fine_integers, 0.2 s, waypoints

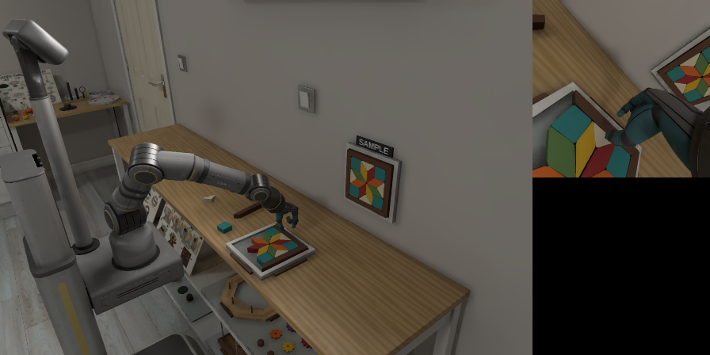R 488 -246 55, 1 0 -100, 100 -2 1, 17, tips 13 19 104, 13 61 106, 5 36 58. Base. Camera -152 -1101 764, 50 75 -44, 82 -57 -5
48781,-24552,5500,22355,21985,142,1743,1339,1857,10418,1304,6094,10557,504,3626,5794,0,0,0

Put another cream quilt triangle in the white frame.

48828,-24609,5783,22338,21994,155,1846,1351,1790,10418,1306,6145,10555,504,3626,6194,0,17,0
